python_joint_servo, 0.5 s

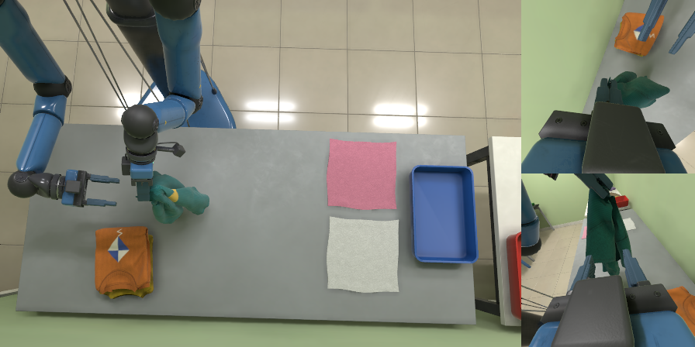R joints -1 8 105 76 -92 -68, 481 10 349, 3 97 -25, 100 -3 2, 53. L joints -14 13 143 -2 -116 -68, 494 118 433, 64 -13 -76, -76 -22 -61, 5. Torso joints 787. Base. Camera 603 416 1452, -17 0 -99, -4 100 1
right.servo_j([-0.023, 0.137, 1.829, 1.319, -1.614, -1.193])
right.gripper.move(0.053)
left.servo_j([-0.251, 0.229, 2.502, -0.041, -2.016, -1.178])
left.gripper.move(0.005)
torso.move(0.787)
base.move(0.000, 0.000, 0.000)

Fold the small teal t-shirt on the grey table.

right.servo_j([-0.102, 0.156, 1.806, 1.331, -1.547, -1.163])
left.servo_j([-0.252, 0.229, 2.502, -0.042, -2.018, -1.180])
left.gripper.move(0.000)
